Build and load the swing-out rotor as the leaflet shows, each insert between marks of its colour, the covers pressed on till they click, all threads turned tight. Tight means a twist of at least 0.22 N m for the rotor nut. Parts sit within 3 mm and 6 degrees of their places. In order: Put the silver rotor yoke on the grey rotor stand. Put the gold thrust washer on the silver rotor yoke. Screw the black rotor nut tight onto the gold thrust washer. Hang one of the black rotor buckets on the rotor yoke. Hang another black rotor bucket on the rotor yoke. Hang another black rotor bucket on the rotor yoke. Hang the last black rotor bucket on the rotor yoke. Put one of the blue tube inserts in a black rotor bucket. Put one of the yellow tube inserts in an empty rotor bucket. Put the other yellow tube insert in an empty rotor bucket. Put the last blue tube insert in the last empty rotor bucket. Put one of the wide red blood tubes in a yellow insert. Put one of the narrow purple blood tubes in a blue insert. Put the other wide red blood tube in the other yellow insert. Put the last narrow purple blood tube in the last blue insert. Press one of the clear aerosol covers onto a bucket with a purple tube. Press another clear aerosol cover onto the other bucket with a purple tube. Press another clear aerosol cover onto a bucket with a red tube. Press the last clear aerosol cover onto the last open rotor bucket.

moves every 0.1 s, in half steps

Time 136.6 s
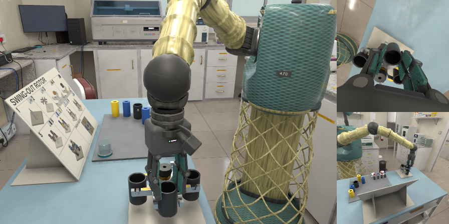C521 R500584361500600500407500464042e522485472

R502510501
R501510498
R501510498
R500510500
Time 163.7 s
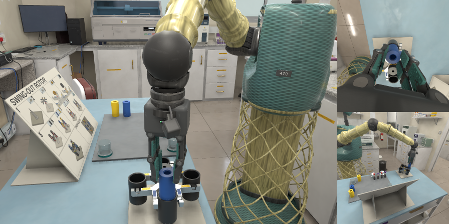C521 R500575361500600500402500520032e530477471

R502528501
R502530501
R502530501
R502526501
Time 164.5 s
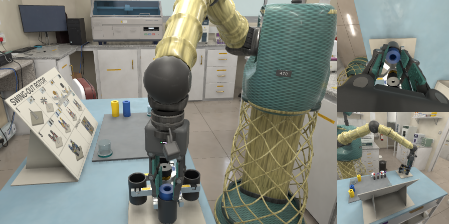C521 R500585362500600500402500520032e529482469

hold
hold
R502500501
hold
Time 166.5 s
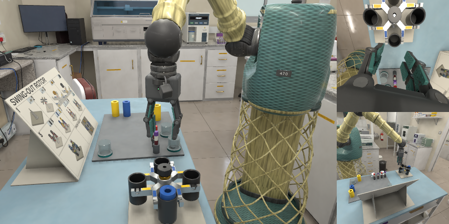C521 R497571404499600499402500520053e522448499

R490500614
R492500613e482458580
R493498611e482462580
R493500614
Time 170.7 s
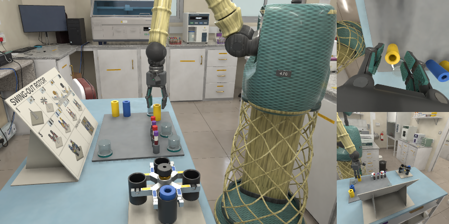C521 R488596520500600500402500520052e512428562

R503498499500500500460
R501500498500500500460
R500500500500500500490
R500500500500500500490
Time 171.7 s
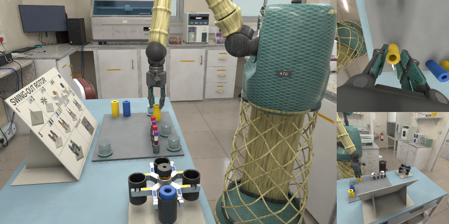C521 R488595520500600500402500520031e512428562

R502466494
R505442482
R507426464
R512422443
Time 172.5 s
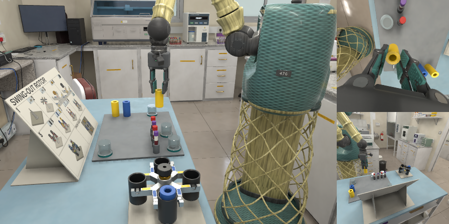C521 R492571498500600500402499520031e524420567

R520468395
R521478394
R521486394
R520494395
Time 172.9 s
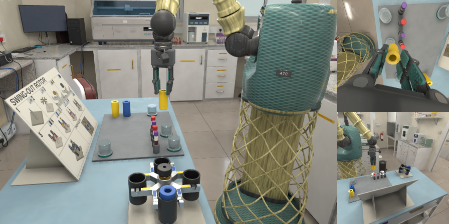C521 R496566479500600501402500520031e526420552

R519498392e494520426
R519502392
R519502392
R521502391
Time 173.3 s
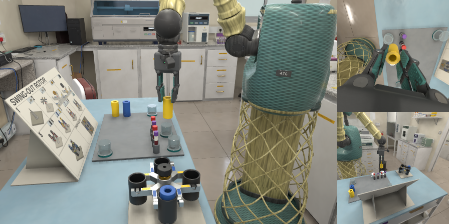C521 R501565453500600501402500520031e526425535

R521500391
R519500392
R518502394
R519502392
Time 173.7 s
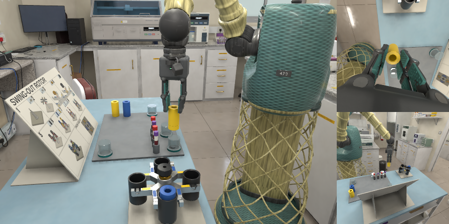C521 R505565429500600501402500520031e529431518

R519502392
R519502392
R519504392e510544427
R519504392e512548429
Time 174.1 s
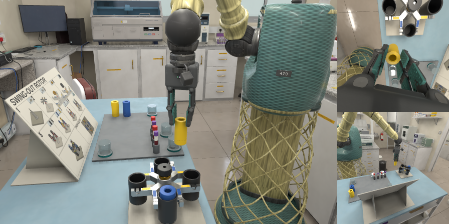C521 R510565406500600501402500520031e532439502

R518506394e516550429
R518508401499500502500e517550432
R516510412
R513510434
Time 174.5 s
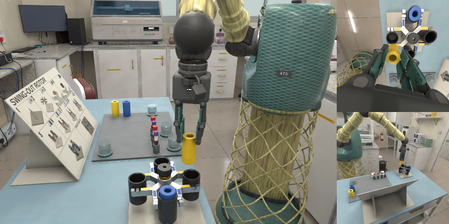C521 R514567385500600501402500520031e536450486

R506510458
R502504482
R501500496
hold
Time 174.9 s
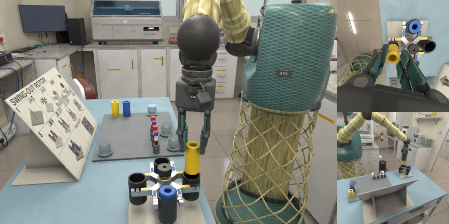C521 R515568379500600500402500520031e537454482

hold
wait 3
R499498502
hold
hold
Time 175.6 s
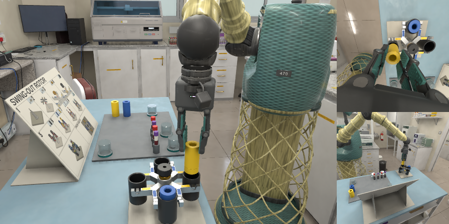C521 R515568379500600500402500520031e537454483

R502500501
hold
R502502501
R500508500
R500514500
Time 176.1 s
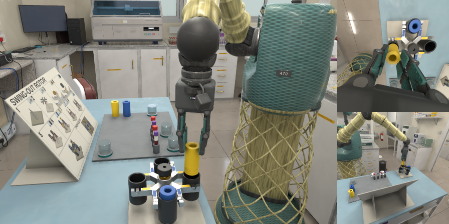C521 R515569379500600500402499520031e537454482

R500516500
R502516501
R502518501
R500520500
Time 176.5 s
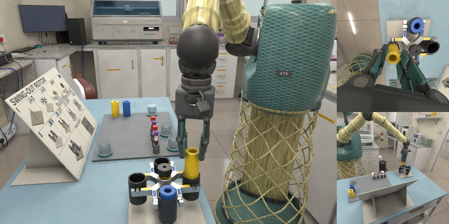C521 R515573380500600500402499520031e536456481

R500522500
R500526500
R502530501
R502530501
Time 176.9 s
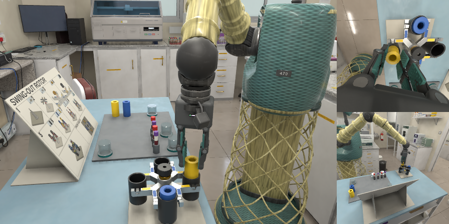C521 R515579380500600500402500520031e536458479

R500528500
R500524500
R500520500
R500516500
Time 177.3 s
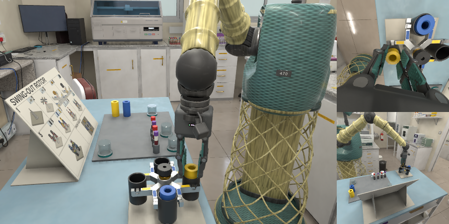C521 R515584379500600500402500520031e535461478

R502514501
R502510501
hold
hold
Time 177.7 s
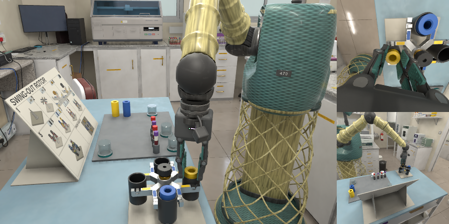C521 R515586380500600500402500520031e535462477

R500500500500500500512
hold
hold
hold
R502496501
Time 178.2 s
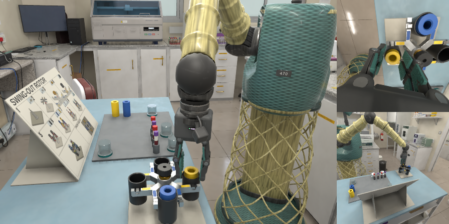C521 R515586380500600500402500520043e535462477

R502482501
R499466502
R494442513500504500500
R484430530500506500510
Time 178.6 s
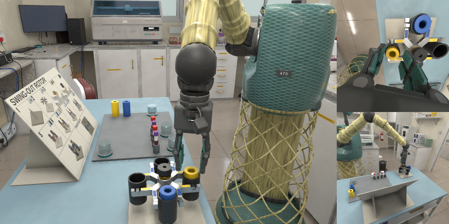C521 R514580380500600500402500521043e536458480

R471440560500512500500
R459464586500516500500
R450484599500520500500e472452570
R449494601500520500500e471460568
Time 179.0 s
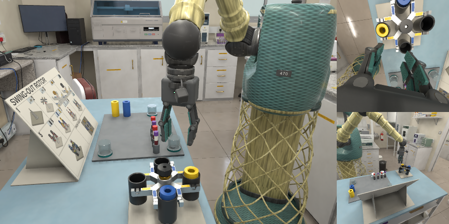C521 R506571397499600499405500532053e532446493

R449498601503520499500
R451498602503520499500
R452498600500520500500
R451498602500520500500
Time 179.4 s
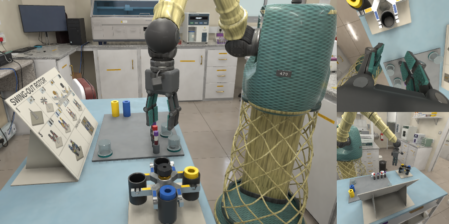C521 R496571416500600500410500544053e527438507

R449500603502520501500
R451500602503520499500
R452498600503520499500
R450498599502520501500
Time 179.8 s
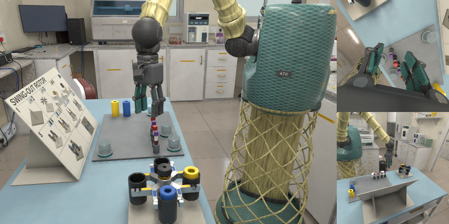C521 R484571441500600500419500558053e524433520

R449500601502520501500
R451500602502520501500e480484561
R452498600502520501500e482486563
R449498601500520500500e487488559
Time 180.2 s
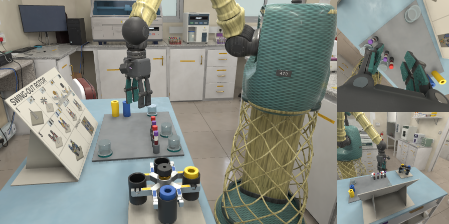C521 R473571462500600500429500570053e520429534

R449498601502518501500e489490555
R452498600502520501500e490490554
R452500600502520501500
R452500600503520499500
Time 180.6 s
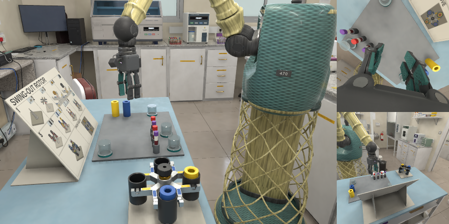C521 R462571484500600499440500580053e517427547

R450502599503520499500
R450508599502520501500
R450514599502518501500
R452518600502518501500
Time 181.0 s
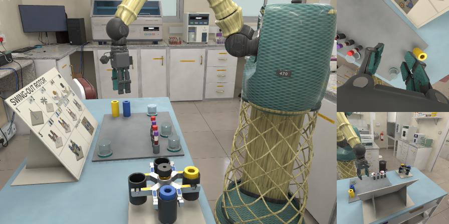C521 R452572503500600500450500587053e514427558

R453526598502520501500
R453536594502520501500e469520539
R460546581502516501500e464528531
R467554567502512501500e463530519
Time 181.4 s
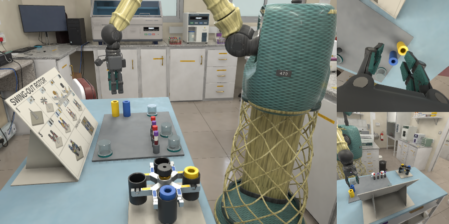C521 R441580526500600500464500593053e507432567

R479548541502508501500e469526503
R489536519e477520494
R498520506501502503500e488510492
Re497502493
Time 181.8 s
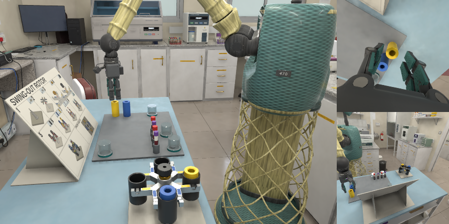C521 R437589532500600500468500595053e502436568

R503496499500500500500
hold
hold
hold
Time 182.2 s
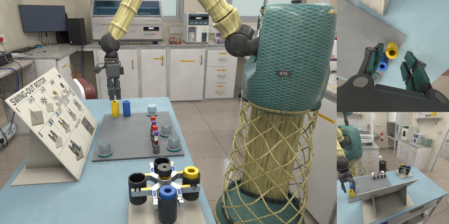C521 R437589532500600500468500595053e502436568

hold
hold
R504498498
hold
hold
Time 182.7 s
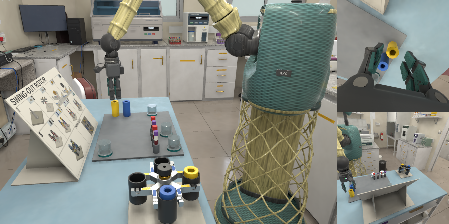C521 R438588531500600500468500595053e502436567

hold
R501508498
R501518498
R501522498
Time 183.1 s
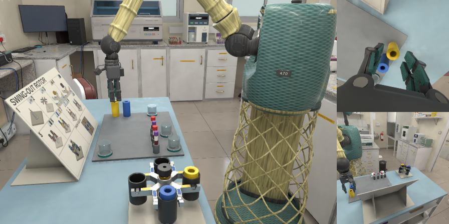C521 R438591531500600500468500595053e501437567

R501522498
R502518501
R502514501
hold
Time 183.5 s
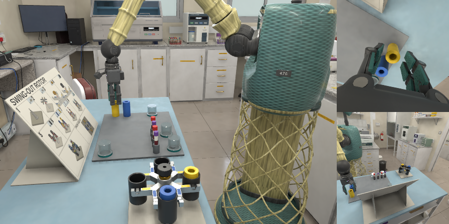C521 R438595531500600500468500595054e499439565

hold
R503498499500500500460
R503498499500500500460
R501498498500500500460
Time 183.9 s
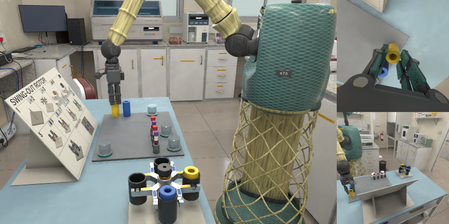C521 R438595531500600500468500595032e499439565

R501500498500500500468
hold
hold
R502482501
R501462498
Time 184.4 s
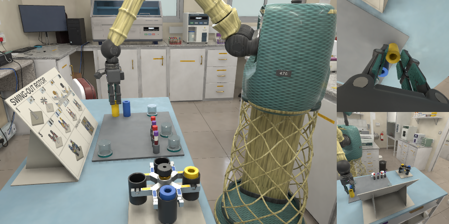C521 R438594531500600500468500595032e499439566

R501434498
R502414497
R507402483e559452499
R512404465e563454475
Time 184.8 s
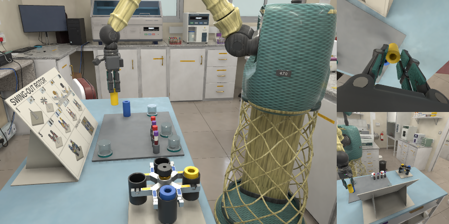C521 R438577530500600500468500595032e509430568

R519424436501498498500e551464460
R525446413500496500500
R527472400500494500500
R528490394500494500500
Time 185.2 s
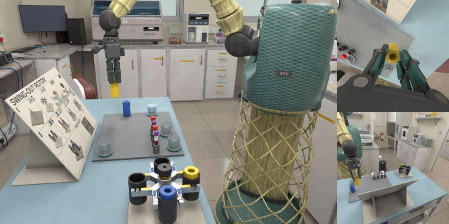C521 R443565513500600501466499594032e518425557

R531498390498494499500
R532500391498496499500
R531498393498496499500
R531498393497496501500
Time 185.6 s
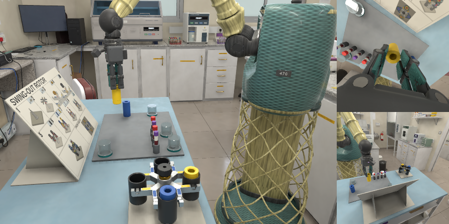C521 R450564490500600501462499593032e520426543

R531500393499494502500
R531500393500494500500
R531500393498496499500e506518444
R529500392497496501500e506520444
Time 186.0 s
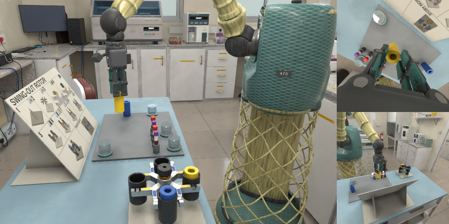C521 R457565466500600501459499591032e523429528

R528498394497496501500
R531498393500494500500
R531500393500494500500
R531500393497496501500
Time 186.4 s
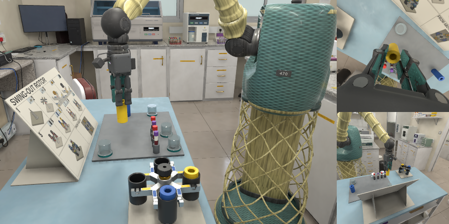C521 R463565443500600501455499589032e526434514

R530500395497496501500
R530500395497494501500
R529500392
R531500390500496500500
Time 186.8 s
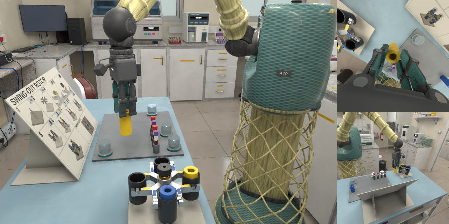C521 R470565420500600500452500588032e530441500

R531500393500494500500
R531502393
R531504393497496501500
R530506395497494501500
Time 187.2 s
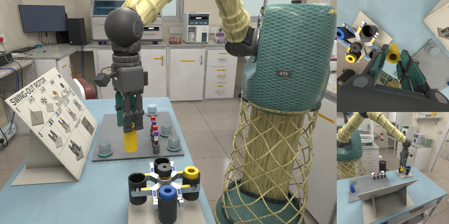C521 R476565397500600501449499586032e534452486

R528506401
R524508410499496502500
R518508435
R514508458498498499500
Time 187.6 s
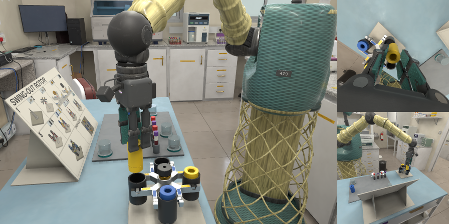C521 R482567378500600501447499585032e537464475

R505504482
hold
hold
hold
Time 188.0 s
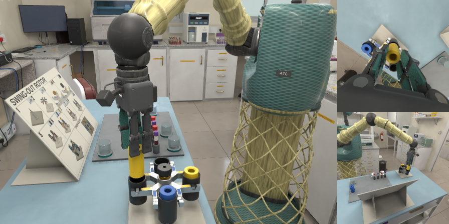C521 R482568376500600500446500584032e536466474

hold
R500500500
hold
R499500502
R499500502
hold
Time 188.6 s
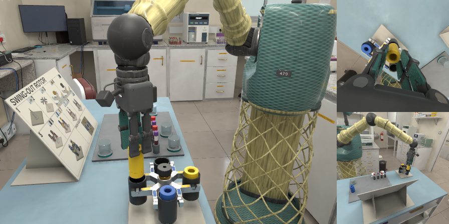C521 R482568376500600500446500584032e536466474

hold
R502506501
R502514501
R499518502
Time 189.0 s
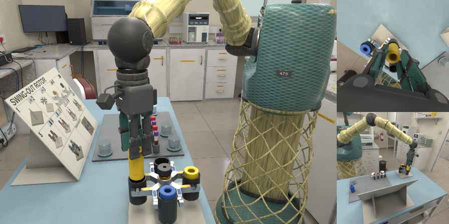C521 R482570376500600500446500584032e536467473

R500516500
R500516500
R502516501
R502520501
